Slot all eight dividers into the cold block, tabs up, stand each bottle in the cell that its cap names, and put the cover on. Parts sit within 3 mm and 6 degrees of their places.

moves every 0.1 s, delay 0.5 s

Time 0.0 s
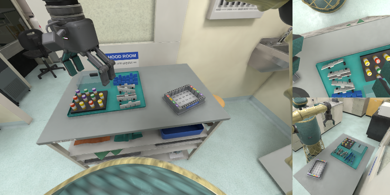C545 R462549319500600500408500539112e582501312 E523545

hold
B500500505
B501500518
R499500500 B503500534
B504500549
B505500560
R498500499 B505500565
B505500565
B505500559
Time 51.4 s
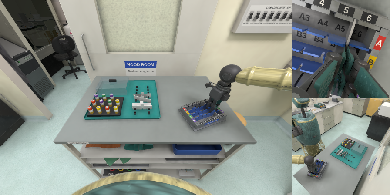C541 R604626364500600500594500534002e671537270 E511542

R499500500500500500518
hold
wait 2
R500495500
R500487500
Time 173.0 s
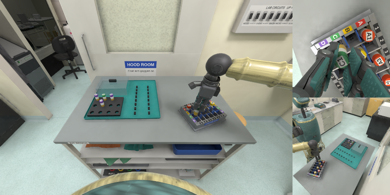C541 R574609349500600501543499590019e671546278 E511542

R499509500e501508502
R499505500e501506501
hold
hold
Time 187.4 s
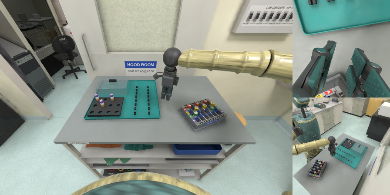C541 R529609375501600500543499590029e634542319 E511542

R446500511
R447499511
R447499511
R446499511e449505515
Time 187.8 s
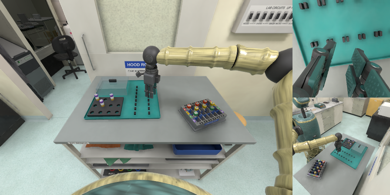C541 R505609380501600500543500590029e614541332 E511542

R446501511
R447502511500500501500
R449503511
R453505510
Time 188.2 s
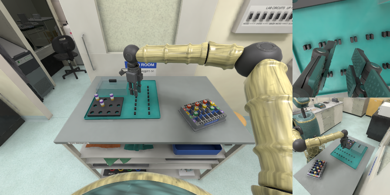C541 R481609385501600500543500590029e591540340 E511542

R461508509
R471509507
R483509504
R493508502
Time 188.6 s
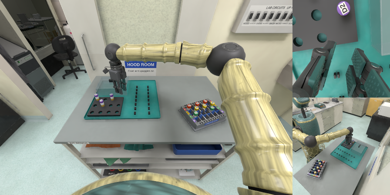C541 R458609390500600499543501590029e568543345 E511542

R499505501
hold
hold
hold
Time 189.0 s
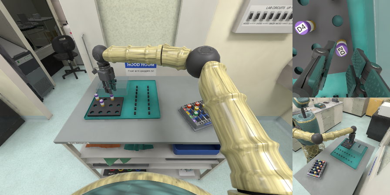C541 R444613393500600500543500590029e554546346 E511542

hold
hold
R501500500
hold
hold
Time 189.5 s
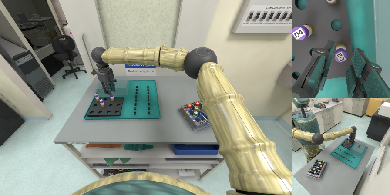C541 R444614393500600500543500590029e554547346 E511542

hold
R500504499
R501509499
R501512500
R500512500
R500509500
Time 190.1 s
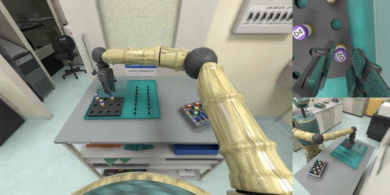C541 R444614393500600500543500590029e554547346 E511542

R500506500
hold
hold
hold
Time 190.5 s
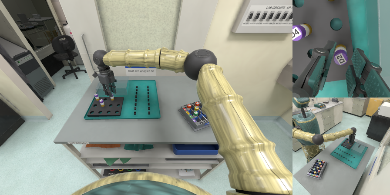C541 R444619393500600500543500590029e554549347 E511542

R500500500500500500488
hold
hold
hold
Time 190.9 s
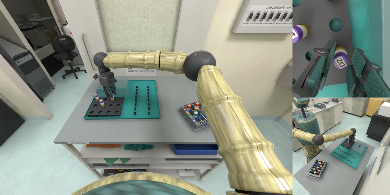C541 R444621393500600500543500590029e554550347 E511542

hold
R500499499500500500496
hold
R500500500
hold
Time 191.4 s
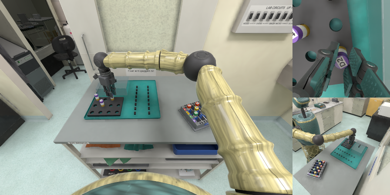C541 R444621393500600500543500590019e554550347 E511542

hold
R500491500
R503482499
R515476495
R529475490
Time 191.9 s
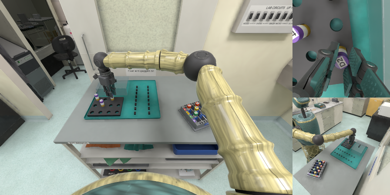C541 R444621393500600500543500590019e554550347 E511542

R541480485
R549486483
R552491482
R552493482e552495490
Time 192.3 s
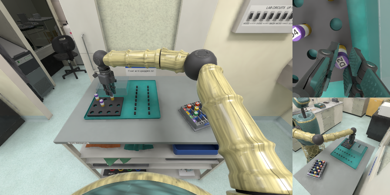C541 R445616392500600500543500590019e558546346 E511542

R553494482e552497488
R553495482499500499500e551497485
R552495482
R552495482
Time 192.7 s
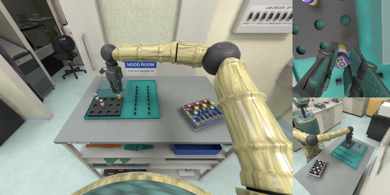C541 R464608386499600501543499590019e579540343 E511542

R553495482
R553495482
R552495482e547501474
R552495482e547504472
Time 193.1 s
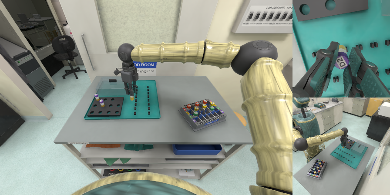C541 R486606378500600501543500590019e602538336 E511542

R552496482
R553496482
R553495482
R553495483e542505462
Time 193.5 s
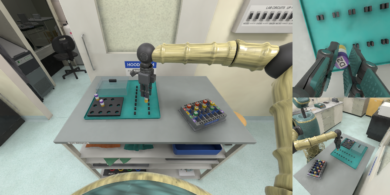C541 R509603370499600501543500590019e624537325 E511542

R552495483e539508462
R552496482e538508459
R552496482e537510457
R553497482e535511455
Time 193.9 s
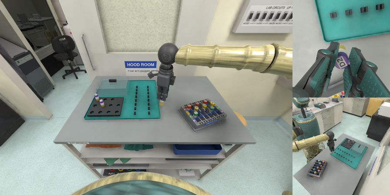C541 R532601362499600500543500590019e644538310 E511542

R551499483e531512456
R547501484e527513458
R539504487
R530507490
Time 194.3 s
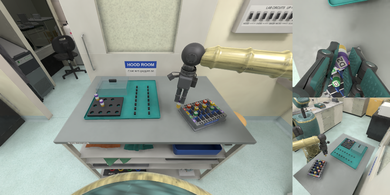C541 R555599354499600500543500590019e661542292 E511542

R517508494
R508507497
R502504499500500499500
R500501500
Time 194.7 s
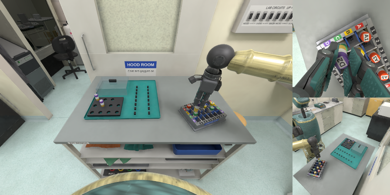C541 R576599347499600500543500590019e673548273 E511542

hold
hold
hold
hold
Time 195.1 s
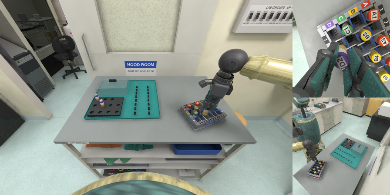C541 R583602345500600500543500590019e676550269 E511542

R499500500
hold
R499500500
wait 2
R499505500501500501500
R499512500
R499516500
